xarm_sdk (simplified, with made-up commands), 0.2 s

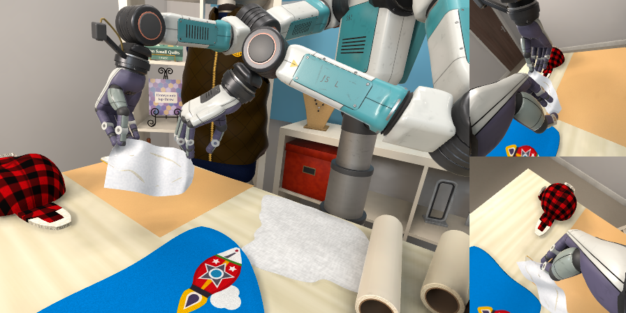R 618 198 965, -24 53 -81, 70 -48 -52, 0, tips 15 44 122, 21 53 120, 3 49 124, -13 48 120, -28 50 106. L 465 195 953, 0 -26 -96, -100 0 0, 22, tips 15 -29 122, 21 -66 123, 4 -66 123, -12 -66 119, -27 -69 108. Camera 481 741 1122, -15 -93 -32, -99 14 6
right.set_servo_cartesian([618.5, 198.4, 964.7, -147.3, -15.0, 46.2])
right.set_gripper_position(0)
right.move_thumb(15.2, 44.1, 122.2)
right.move_index(20.9, 52.6, 120.4)
right.move_middle(3.4, 48.9, 123.6)
right.move_ring(-12.7, 47.6, 119.6)
right.move_little(-28.1, 50.2, 106.2)
left.set_servo_cartesian([464.9, 194.5, 952.6, -179.9, -15.2, -90.0])
left.set_gripper_position(205)
left.move_thumb(15.1, -28.6, 122.3)
left.move_index(21.1, -66.1, 123.3)
left.move_middle(3.8, -66.0, 122.5)
left.move_ring(-12.1, -66.3, 119.4)
left.move_little(-27.5, -68.7, 108.0)

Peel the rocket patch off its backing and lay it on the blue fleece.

right.set_servo_cartesian([610.3, 200.1, 966.3, -149.1, -19.4, 50.4])
right.move_thumb(23.3, 86.0, 90.9)
right.move_index(19.3, 29.1, 108.6)
right.move_middle(5.8, 33.9, 114.9)
right.move_ring(-12.6, 48.3, 119.6)
right.move_little(-28.0, 50.5, 106.3)
left.set_servo_cartesian([466.9, 215.1, 962.9, -180.4, -17.0, -87.9])
left.set_gripper_position(206)
left.move_thumb(15.3, -28.7, 122.3)
left.move_index(21.1, -66.1, 123.4)
left.move_middle(3.1, -66.6, 122.6)
left.move_ring(-12.1, -66.2, 119.4)
